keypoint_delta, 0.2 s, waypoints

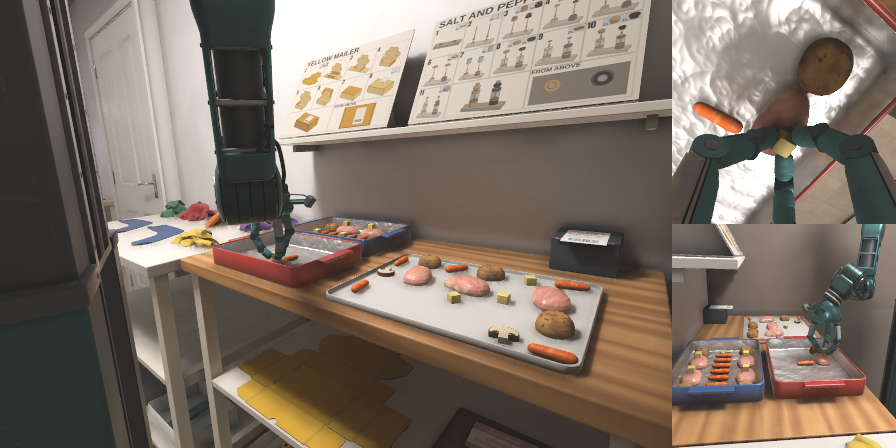R -154 219 797, 0 100 -1, -60 -1 -80, 17, tips 0 -16 152, 15 9 152, -15 9 152. Base. Camera 270, -1 19 98, 100 5 0

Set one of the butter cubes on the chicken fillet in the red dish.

R501505500502500504496500497t500499500i501501500m499501500 B501500500
